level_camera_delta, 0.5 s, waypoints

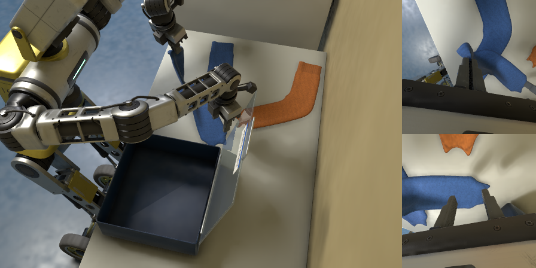R 60 1048 784, -3 100 5, 56 6 -83, 47. L -80 952 1001, 20 96 17, 72 -2 -70, 3. Base. Camera 1953, 0 82 58, 100 0 0

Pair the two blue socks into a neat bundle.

R492529475487508521500 L500500499500500501497 B500500500
